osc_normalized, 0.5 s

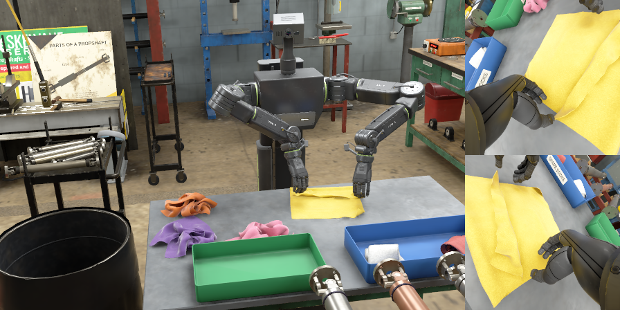R 380 -31 875, -20 -9 -98, 92 31 -22, 30, tips 12 18 104, 18 61 105, 3 61 105, -11 61 102, -23 62 91. L 442 186 866, -27 18 -95, -79 51 32, 30, tips 13 -18 104, 17 -61 105, 3 -60 105, -11 -61 102, -23 -63 92. Base. Camera 2143 -459 1735, -92 9 -37, 12 99 -4

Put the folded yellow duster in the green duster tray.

[-0.026, -0.001, 0.090, 0.090, -0.225, -0.205, 0.26, 0.000, 0.000, 0.000, 0.000, 0.000, 0.000, 0.000, 0.000, 0.000, 0.000, 0.000, 0.000, 0.000, 0.000, 0.000, -0.140, 0.068, 0.127, -0.185, -0.333, 0.200, 0.25, 0.000, 0.000, 0.000, 0.000, 0.000, 0.000, 0.000, 0.000, 0.000, 0.000, 0.000, 0.000, 0.000, 0.000, 0.000, 0.000, 0.000, 0.000]
